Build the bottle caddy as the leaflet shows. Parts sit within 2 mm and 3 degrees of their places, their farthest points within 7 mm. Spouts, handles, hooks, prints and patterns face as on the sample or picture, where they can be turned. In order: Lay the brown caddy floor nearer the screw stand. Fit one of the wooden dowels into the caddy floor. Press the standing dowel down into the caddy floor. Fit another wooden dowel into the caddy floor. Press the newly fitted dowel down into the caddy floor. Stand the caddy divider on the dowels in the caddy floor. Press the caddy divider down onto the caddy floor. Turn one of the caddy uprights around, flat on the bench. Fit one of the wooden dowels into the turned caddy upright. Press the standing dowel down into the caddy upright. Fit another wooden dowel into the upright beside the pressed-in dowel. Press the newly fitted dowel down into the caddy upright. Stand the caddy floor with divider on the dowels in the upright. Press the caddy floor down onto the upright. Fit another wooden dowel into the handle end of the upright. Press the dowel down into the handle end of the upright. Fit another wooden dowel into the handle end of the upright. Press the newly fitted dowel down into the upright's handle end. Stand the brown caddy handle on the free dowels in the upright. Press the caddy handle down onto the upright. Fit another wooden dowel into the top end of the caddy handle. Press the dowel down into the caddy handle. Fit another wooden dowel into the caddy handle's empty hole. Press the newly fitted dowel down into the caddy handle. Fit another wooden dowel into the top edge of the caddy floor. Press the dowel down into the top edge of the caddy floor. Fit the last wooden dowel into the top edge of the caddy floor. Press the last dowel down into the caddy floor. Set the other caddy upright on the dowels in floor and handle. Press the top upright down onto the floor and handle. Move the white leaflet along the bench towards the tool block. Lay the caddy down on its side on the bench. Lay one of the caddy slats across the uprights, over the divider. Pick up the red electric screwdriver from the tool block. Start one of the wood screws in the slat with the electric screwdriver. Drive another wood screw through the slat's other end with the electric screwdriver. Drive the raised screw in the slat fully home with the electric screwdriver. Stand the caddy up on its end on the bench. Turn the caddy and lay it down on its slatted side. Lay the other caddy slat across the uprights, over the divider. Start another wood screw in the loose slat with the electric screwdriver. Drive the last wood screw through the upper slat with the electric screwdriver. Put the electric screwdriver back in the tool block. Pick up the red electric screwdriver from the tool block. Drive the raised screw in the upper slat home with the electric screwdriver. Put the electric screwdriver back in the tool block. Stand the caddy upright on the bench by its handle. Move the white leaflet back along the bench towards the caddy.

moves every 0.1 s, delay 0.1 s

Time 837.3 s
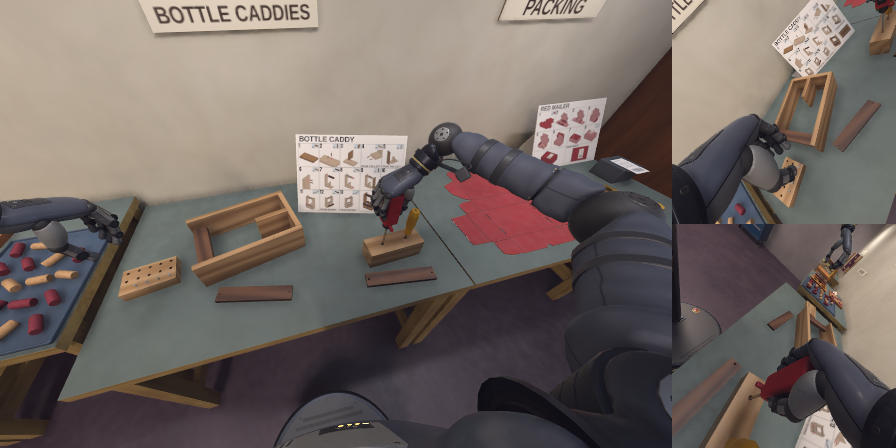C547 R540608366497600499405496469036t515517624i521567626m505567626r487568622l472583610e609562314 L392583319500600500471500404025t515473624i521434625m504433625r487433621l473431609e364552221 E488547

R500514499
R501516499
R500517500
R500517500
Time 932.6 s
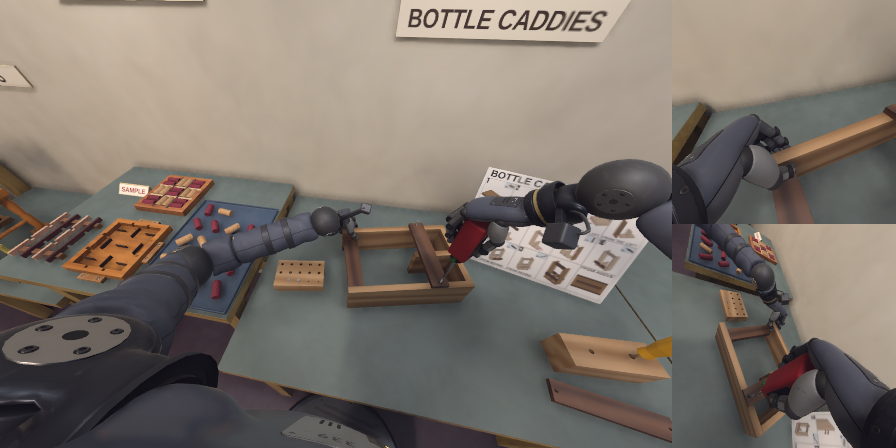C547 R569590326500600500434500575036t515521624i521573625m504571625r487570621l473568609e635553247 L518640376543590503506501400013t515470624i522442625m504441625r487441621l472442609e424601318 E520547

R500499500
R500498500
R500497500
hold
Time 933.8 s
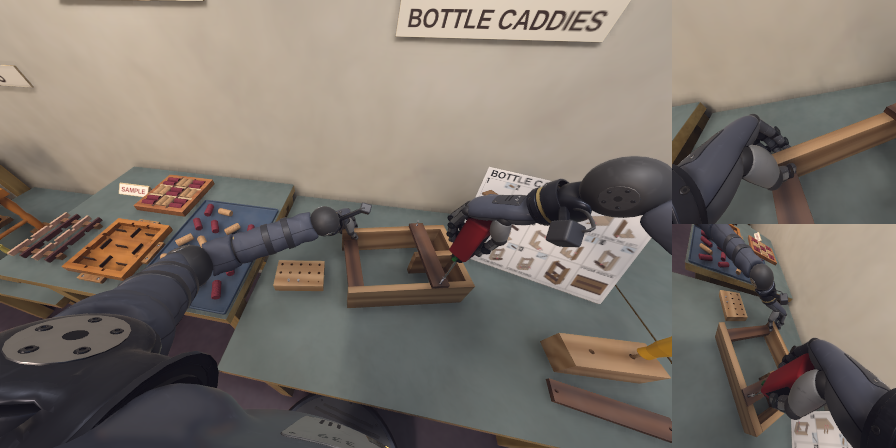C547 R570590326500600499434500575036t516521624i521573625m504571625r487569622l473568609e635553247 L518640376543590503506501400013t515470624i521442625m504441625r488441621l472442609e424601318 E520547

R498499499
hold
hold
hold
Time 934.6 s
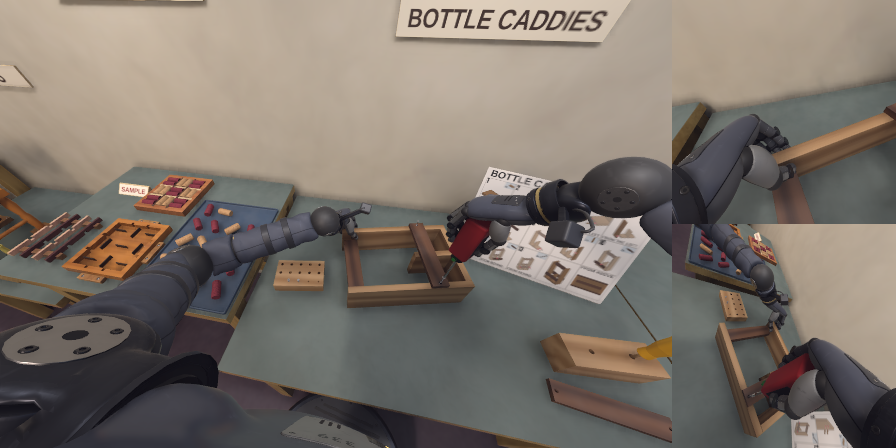C547 R569590326500600500434500575036t516521624i521573625m504571625r487569622l473568609e635553247 L518640376543590503506501400013t515470624i521442625m504441625r488441621l472442609e424601318 E520547

R500505499
hold
hold
R500501500
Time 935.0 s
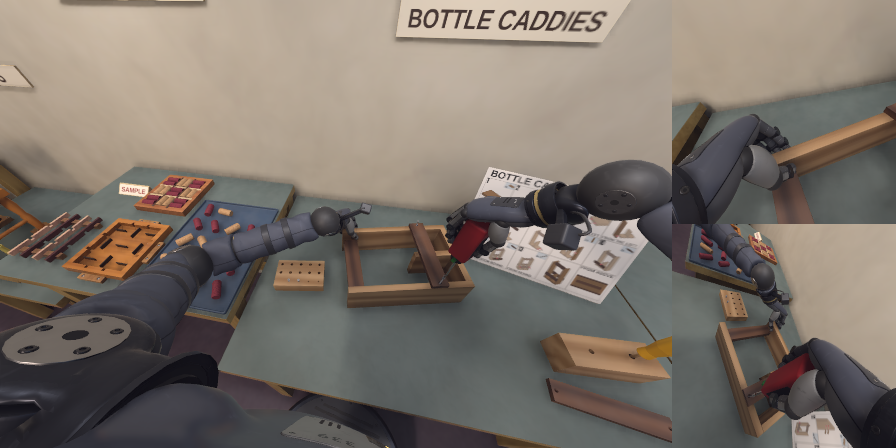C547 R569590326500600500434500575036t515521624i521573625m504571625r487569621l473568609e635553247 L518640376543590503506501400013t515470624i521442625m504441625r488441621l472442609e424601318 E520547

hold
hold
hold
hold
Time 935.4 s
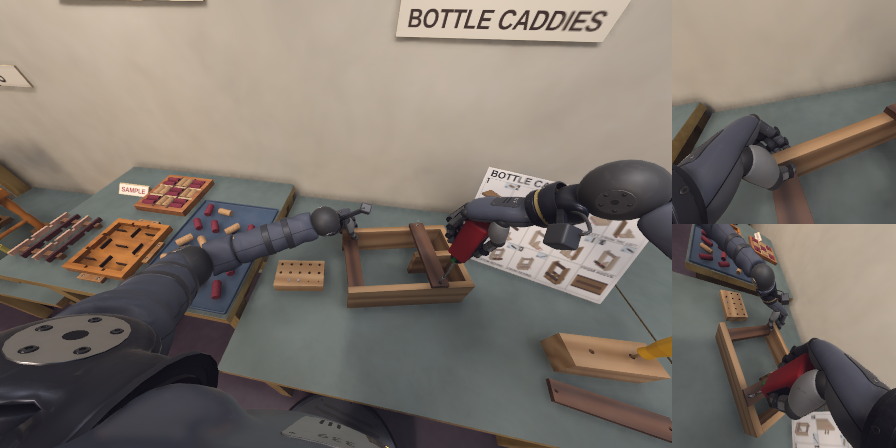C547 R569590326500600500434500575036t515521624i521573625m504571625r487569621l473568609e635553247 L518640376543590503506501400013t515470624i521442625m504441625r488441621l472442609e424601318 E520547

hold
hold
R500500500
R500499500
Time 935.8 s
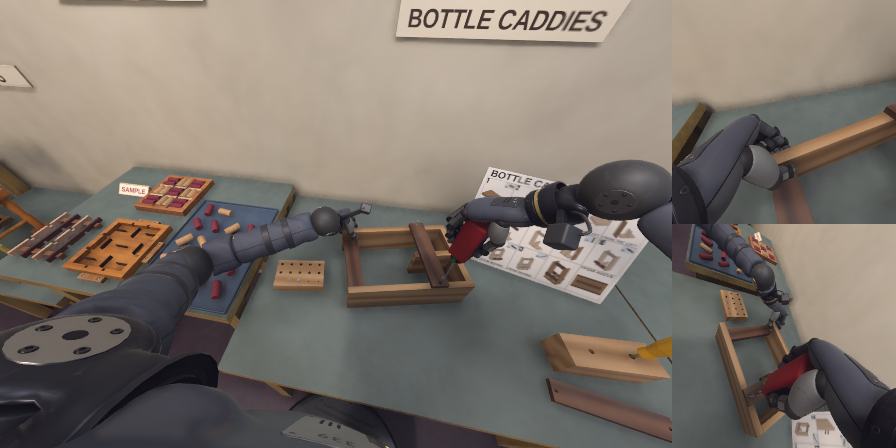C547 R569590325500600500434500575036t515521624i521573625m504571625r487569621l473568609e635553247 L518640376543590503506501400013t515470624i521442625m504441625r488441621l472442609e424601318 E520547

R500497500
R500496500
hold
hold
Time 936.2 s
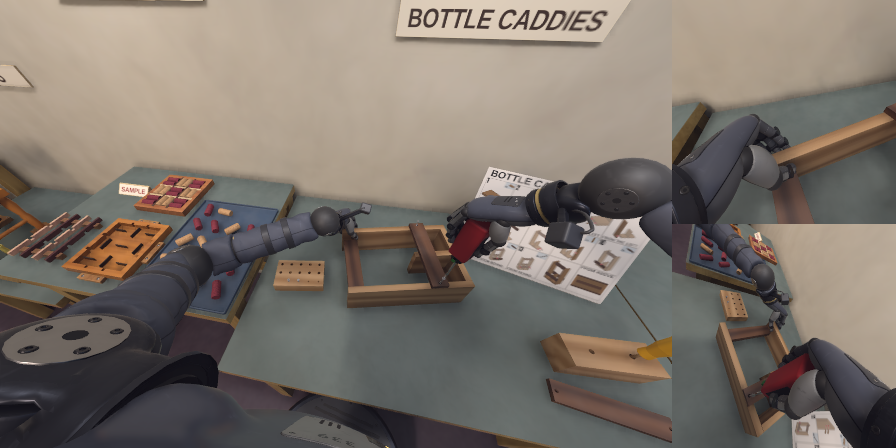C547 R569590325500600499434500575036t516521624i521573625m504571625r487569622l473568609e635553247 L518640376543590503506500400013t515470624i521442625m504441625r488441621l472442609e424601318 E520547

hold
hold
hold
R498498500
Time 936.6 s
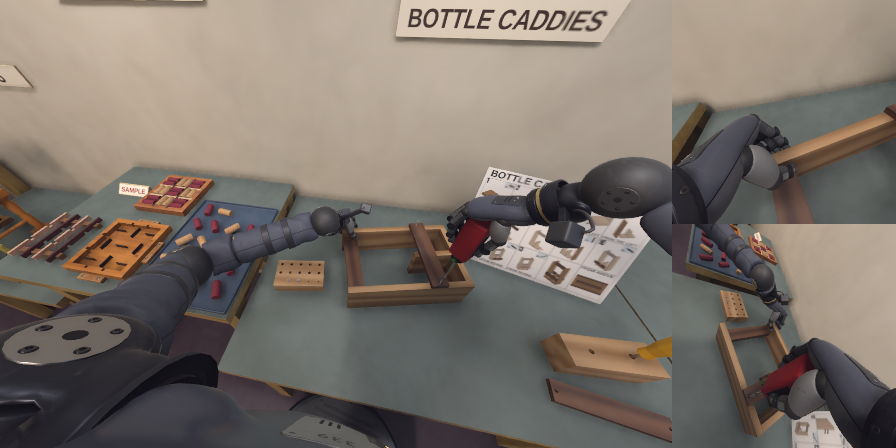C547 R569590325500600499434500575036t516521624i521573625m504571625r487569622l473568609e635553247 L518640376543590503506500400013t515470624i521442625m504441625r488441621l472442609e424601318 E520547

R497499500
R496499500 Lt501483495m501502499r500502499
R496499500
R498499500
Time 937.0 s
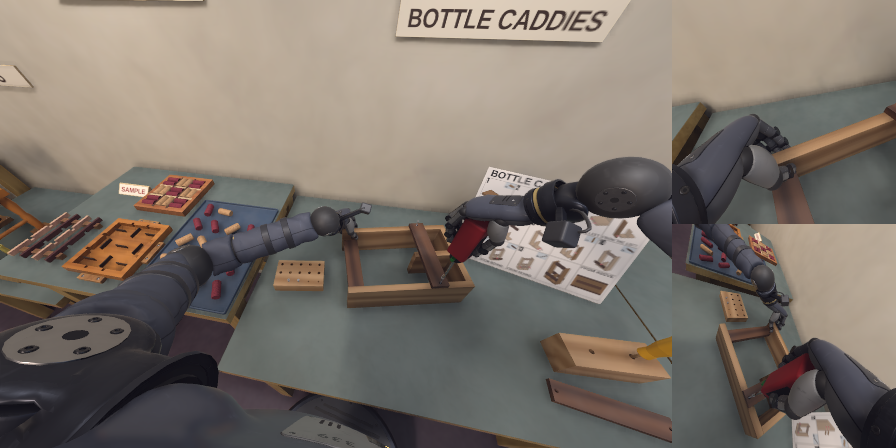C547 R568590325500600499434500575036t516521624i521573625m504571625r487569622l473568609e634553248 L518640376543590503506500400013t515470624i521442625m504441625r488441621l472442609e424601318 E520547

R501499500
R502499500
hold
hold
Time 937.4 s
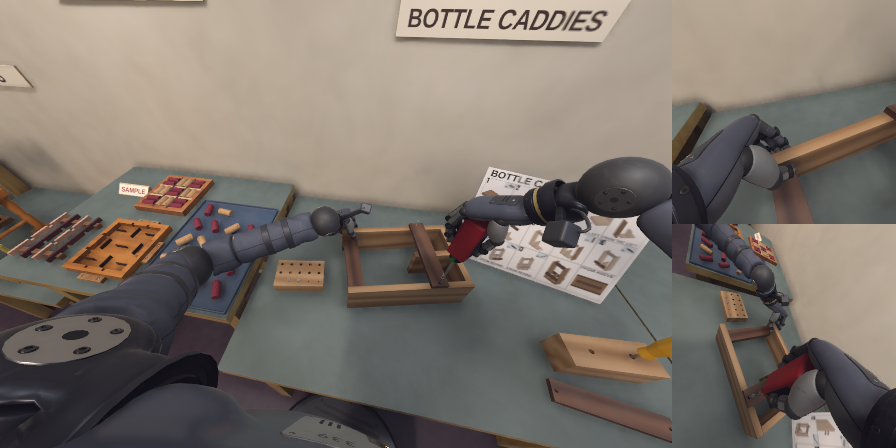C547 R568590326500600500434500575036t516521624i521573625m504571625r487569622l473568609e635553247 L518640376543590503506500400013t515470624i521442625m505441625r488441621l472442609e424601318 E520547

hold
hold
R500501500
R501503500
R502503500
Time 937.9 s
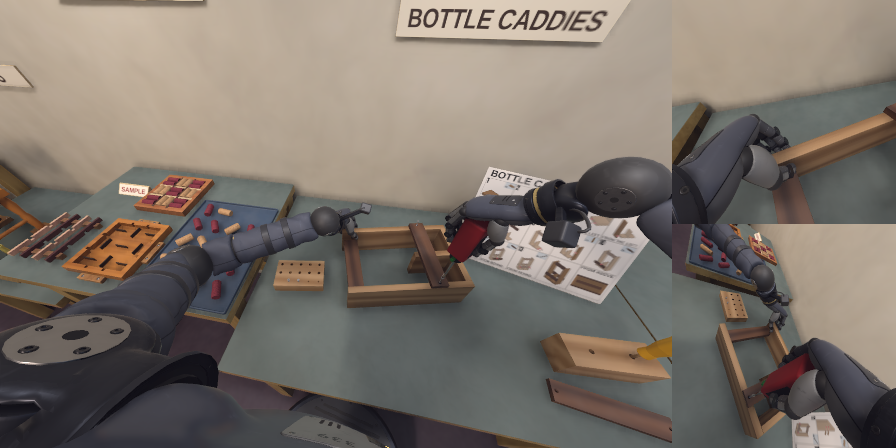C547 R568590326500600499434500575036t516521624i521573625m504571625r487569622l473568609e635553247 L518640376543590503506500400013t515470624i521442625m505441625r488441621l472442609e424601318 E520547

R502503499
hold
R500502500
hold
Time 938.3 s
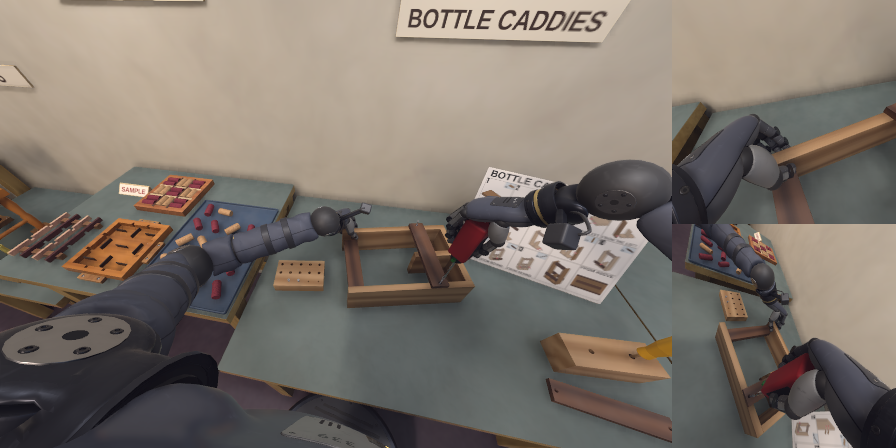C547 R569590326500600500434500575036t515521624i521573625m504571625r487569621l473568609e635553247 L518640377543590503506501400013t515470624i521442625m505441625r488441621l472442610e424601318 E520547

hold
hold
Rm500490497r500494498
hold
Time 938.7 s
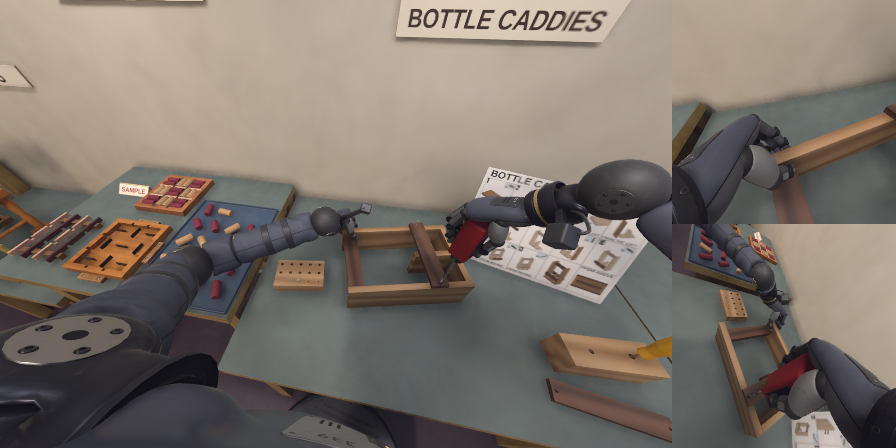C547 R569590326500600500434500575036t515521624i521573625m504571625r487569621l473568609e635553247 L518640376543590503506501400013t515470624i521442625m505441625r488441621l472442610e424601318 E520547

Lt502484494l501502499
hold
hold
hold
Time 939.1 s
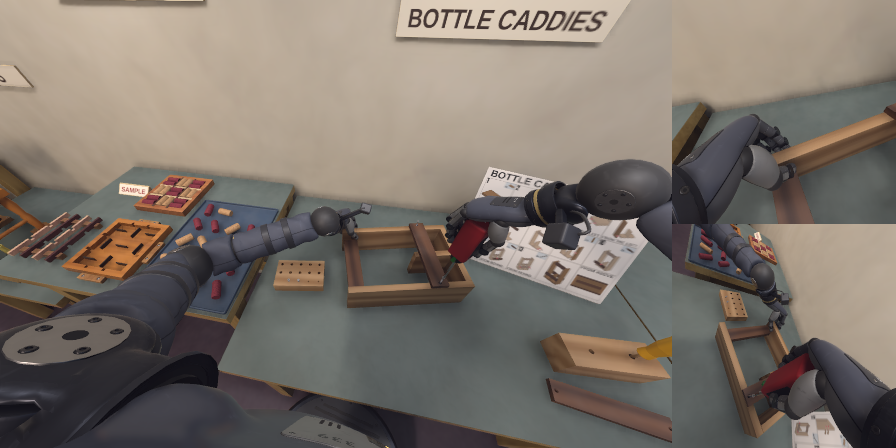C547 R569590326500600500434500575036t516521624i521573625m503571625r487569621l473568609e635553247 L518640376543590503506501400013t516470624i521442625m505441625r488441621l472442609e424601318 E520547

hold
R500501500
R500499500
R500498500
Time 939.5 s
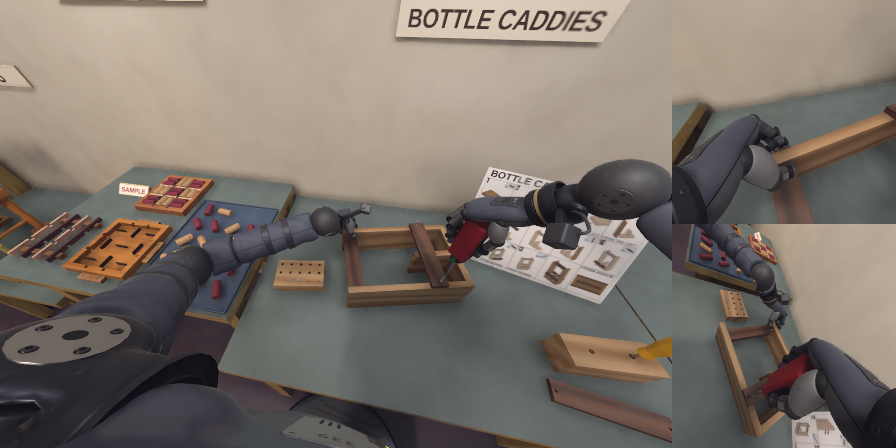C547 R569590326500600500434500575036t516521624i521573625m503571625r487569621l473568609e635553247 L518640376543590503506501400013t516470624i521442625m505441624r488441621l472442609e424601318 E520547

R500497499
hold
R499497500
hold
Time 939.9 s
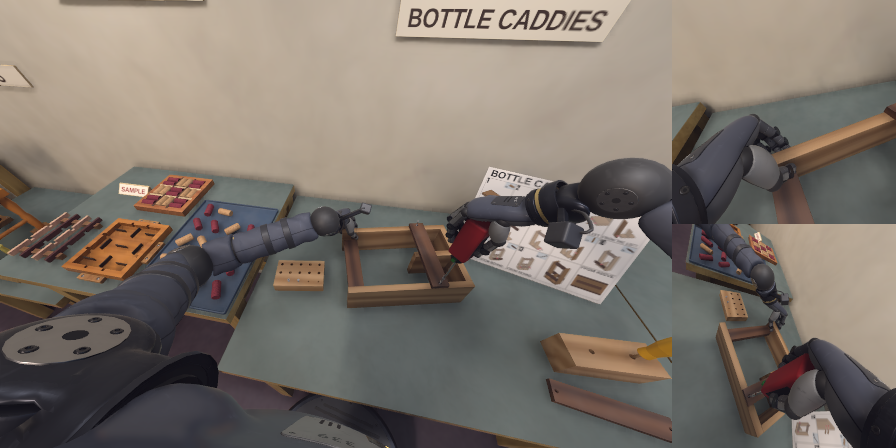C547 R569590325500600499434500575036t516521624i521573625m503571625r487569621l473568609e635553247 L518640376543590503506501400013t516470624i521442625m505441624r488441621l472442609e424601318 E520547

hold
hold
R501499500
R502498500
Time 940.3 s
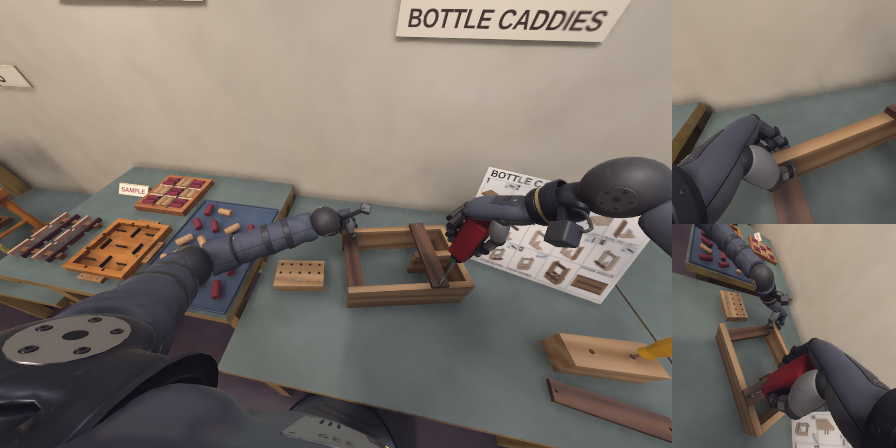C547 R569590326500600499434500575036t516521624i521573625m503571625r487569621l473568609e635553247 L518640376543590503506501400013t515470624i521442625m505441624r488441621l472442609e424601318 E520547

R503498500
hold
R500499500
R498499500
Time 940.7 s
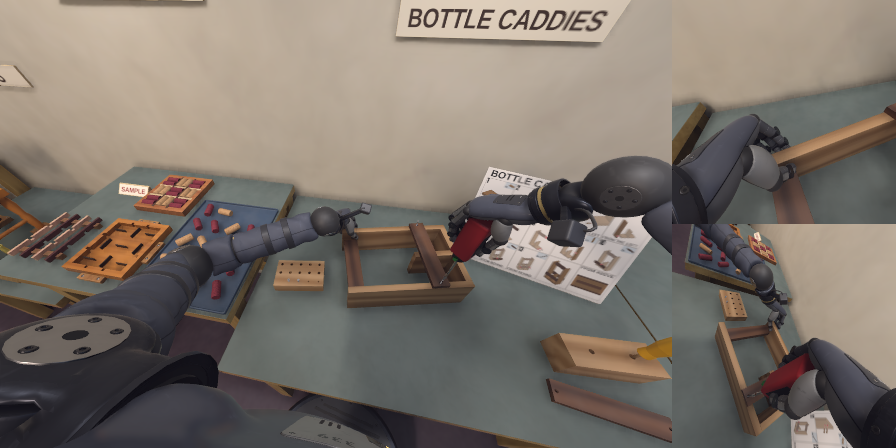C547 R570590326500600500434500575036t516521624i521573625m503571625r487569621l473568609e635553247 L518640376543590503506501400013t515470624i521442625m505441624r488441621l472442609e424601318 E520547

hold
hold
hold
Rt501535488
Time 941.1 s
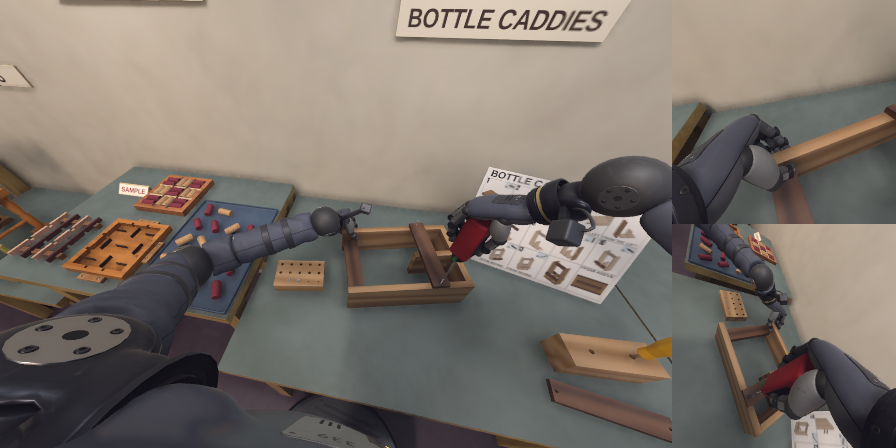C547 R570590326500600499434500575036t516521624i521573625m503571625r487569621l473568609e635553247 L518640376543590503506501400013t515470624i521442625m505441624r488441621l472442609e424601318 E520547

hold
hold
R500501499
R500502499
R500504499
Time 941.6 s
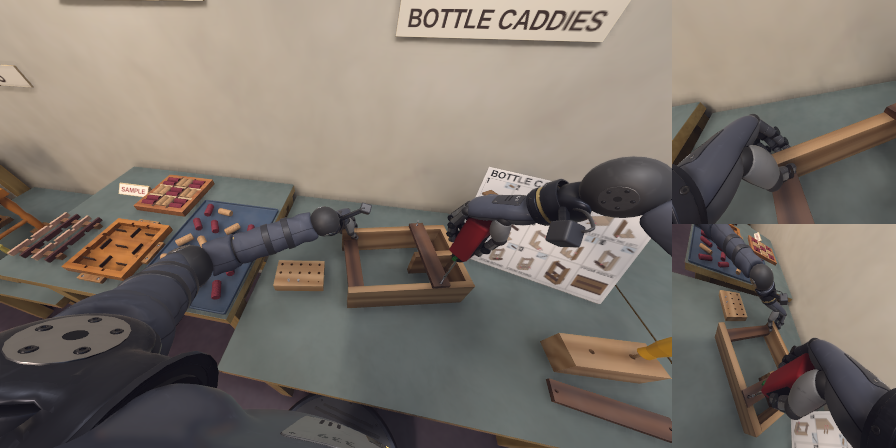C547 R570590326500600500434500575036t515521624i521573625m503571625r487569621l473568609e635553247 L518640376543590503506501400013t516470624i521442625m505441624r488441621l472442609e424601318 E520547

R501505499
hold
R501504500
hold
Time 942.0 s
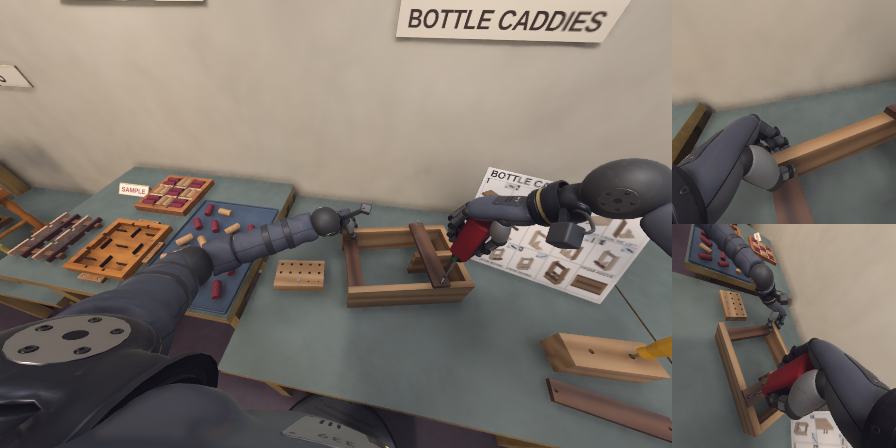C547 R570590326500600500434500575036t515521624i521573625m503571625r487569621l473568609e635553247 L518640377543590503506501400013t516470624i521442625m505441624r488441621l472442609e424601318 E520547

hold
hold
hold
hold
